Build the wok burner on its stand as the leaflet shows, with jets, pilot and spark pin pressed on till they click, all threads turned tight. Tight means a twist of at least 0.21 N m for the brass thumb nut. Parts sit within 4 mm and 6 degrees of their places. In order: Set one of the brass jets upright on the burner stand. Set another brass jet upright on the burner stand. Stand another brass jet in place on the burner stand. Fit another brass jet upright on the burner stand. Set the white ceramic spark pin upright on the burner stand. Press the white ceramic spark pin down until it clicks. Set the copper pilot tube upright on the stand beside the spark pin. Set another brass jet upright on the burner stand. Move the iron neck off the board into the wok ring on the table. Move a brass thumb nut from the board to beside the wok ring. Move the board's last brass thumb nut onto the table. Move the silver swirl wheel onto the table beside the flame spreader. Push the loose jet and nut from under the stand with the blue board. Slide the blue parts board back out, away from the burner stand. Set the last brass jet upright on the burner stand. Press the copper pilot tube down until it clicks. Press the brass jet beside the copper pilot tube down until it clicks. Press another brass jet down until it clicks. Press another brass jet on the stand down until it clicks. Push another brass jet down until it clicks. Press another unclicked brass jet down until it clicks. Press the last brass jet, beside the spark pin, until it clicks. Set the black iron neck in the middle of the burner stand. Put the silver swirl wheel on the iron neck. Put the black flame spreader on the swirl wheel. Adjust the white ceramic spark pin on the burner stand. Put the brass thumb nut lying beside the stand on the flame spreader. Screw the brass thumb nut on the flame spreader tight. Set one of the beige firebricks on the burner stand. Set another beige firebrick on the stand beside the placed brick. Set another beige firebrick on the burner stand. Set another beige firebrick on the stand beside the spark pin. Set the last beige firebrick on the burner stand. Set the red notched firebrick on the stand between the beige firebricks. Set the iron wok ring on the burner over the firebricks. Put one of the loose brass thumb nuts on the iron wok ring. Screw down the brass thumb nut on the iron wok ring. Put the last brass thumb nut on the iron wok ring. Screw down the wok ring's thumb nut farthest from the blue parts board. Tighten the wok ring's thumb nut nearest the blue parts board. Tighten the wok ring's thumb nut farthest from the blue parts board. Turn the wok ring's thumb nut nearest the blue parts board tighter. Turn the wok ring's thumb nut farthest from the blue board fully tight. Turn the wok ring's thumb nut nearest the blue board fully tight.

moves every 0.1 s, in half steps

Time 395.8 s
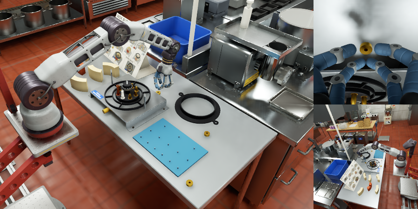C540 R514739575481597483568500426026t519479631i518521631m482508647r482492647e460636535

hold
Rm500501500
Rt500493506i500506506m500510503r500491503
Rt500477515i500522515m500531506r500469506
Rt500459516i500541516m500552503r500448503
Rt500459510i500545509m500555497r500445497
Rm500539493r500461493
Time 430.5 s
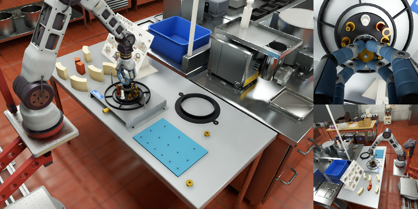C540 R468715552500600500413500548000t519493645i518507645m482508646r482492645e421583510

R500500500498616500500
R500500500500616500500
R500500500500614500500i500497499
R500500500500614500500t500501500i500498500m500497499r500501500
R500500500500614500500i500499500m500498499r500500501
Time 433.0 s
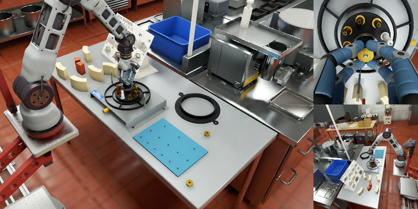C540 R468715552500600500441500420001t518491646i518508646m482509646r482491646e421583510

R500500500500500500500
Rm500500499
Rt500498500i500503500m500502500r500498500
Rt500495500i500506500m500505500r500495500
Rt500493501i500509501m500507501r500493501
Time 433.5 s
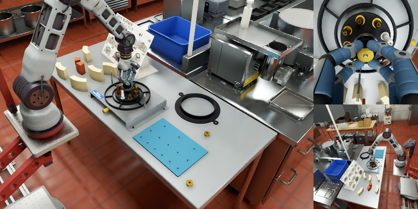C540 R468715552500600500441500419008t518487646i518511646m482512646r482489646e421583510

Ri500508501m500507501r500493501
Rm500504500r500494500
Ri500502500r500497500
Rr500499500
hold
Rr500501500
R500500500500492500500
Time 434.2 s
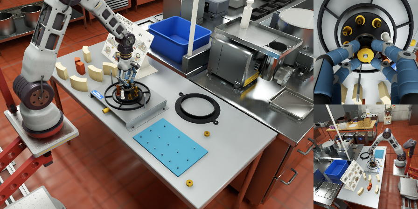C540 R468715552500600500441500419018t518483647i518517647m482517646r482483647e421583510

R500500500500456500500
R500500500500418500500
R500500500500398500500
R500500500500394500500
R500500500502394500500
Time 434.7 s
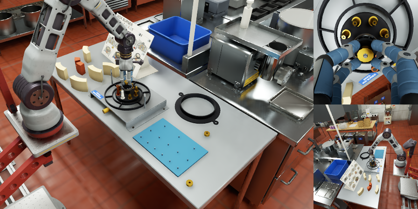C540 R468715552500600500507500400018t518483647i518517647m482517646r482483646e421583510

R500500500502394500500
R500500500500394500500
R500500500500394500500
R500500500500394500500
R500500500500394500500
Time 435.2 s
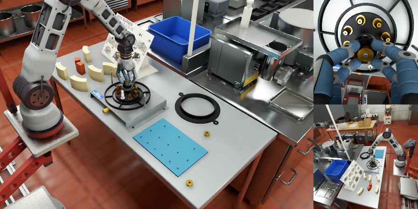C540 R468715552500600500587500450018t518483647i518517647m482517646r482483646e421583510

R500500500500394500500
R500500500500394500500
R500500500500394500500
R500500500500394502500
R500500500500394502500
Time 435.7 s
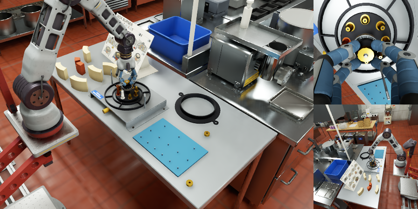C540 R468715552500600500590500544018t518483647i518517647m482517646r482483646e421583510

R500500500500394500500
R500500500502394500500
R500500500502394500500
R502500500500394500500
R500500500500400500500
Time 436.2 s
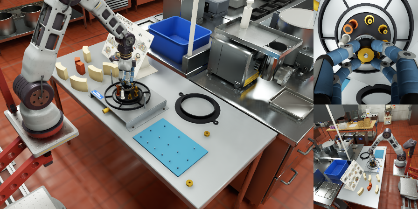C540 R468715552500600500514500599018t518483647i518517647m482517646r482483646e421583510

R500500500500436500500
hold
hold
hold
R500500500500500500500t500504500i500497500m500497500r500503500
Rt500506500i500495500m500495500r500505500
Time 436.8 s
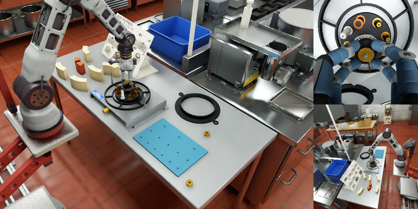C540 R468715552500600500486500599017t518484647i518517647m482516646r482484646e421583510

Rt500506500i500495500
Rt500506500i500495500m500495500r500505500
Rt500506500i500495500m500495500r500505500
Rt500506500i500494500m500495500r500505500
Rt500505499i500494500m500495500r500505500
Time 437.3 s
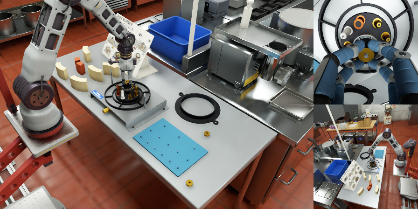C540 R468715552500600500486500599003t519492648i518511647m482510647r482490647e421583510

Ri500493499m500494500r500506500
Rt500508497i500491496m500491497r500508497
Rt500516492i500479489m500479489r500520489
Rt499523487i500469481m500470481r500530481
R500500500i500471482r500527483
